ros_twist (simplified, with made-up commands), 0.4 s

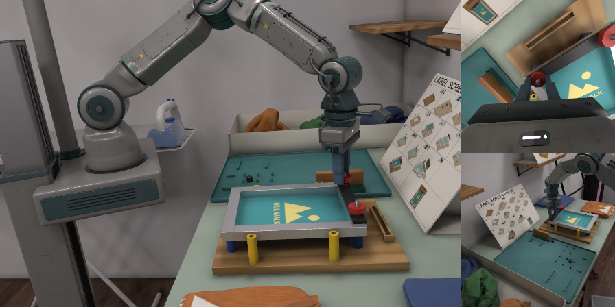R 554 -315 909, 0 0 -100, -75 -66 0, 28. Base. Camera 148 -1045 1256, 20 93 -32, 96 -25 -10

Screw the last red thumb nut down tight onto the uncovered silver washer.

twist: {linear: {x: 0.001, y: -0.001, z: 0.000}, angular: {x: 0.01, y: -0.01, z: -0.01}}
gripper: {position: 0.000}
cmd_vel: {linear: {x: 0.000, y: 0.000}, angular: {z: 0.000}}
